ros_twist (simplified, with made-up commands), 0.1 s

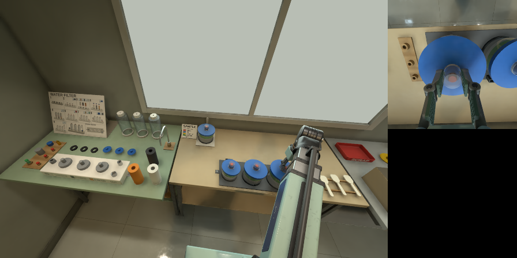R 534 -230 132, 0 0 -100, 0 100 0, 32. Base. Camera 37 181 801, 73 9 -67, 13 -99 0

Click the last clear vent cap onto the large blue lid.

twist: {linear: {x: 0.000, y: 0.000, z: 0.000}, angular: {x: 0.00, y: 0.00, z: 0.00}}
gripper: {position: 0.046}
cmd_vel: {linear: {x: 0.000, y: 0.000}, angular: {z: 0.00}}
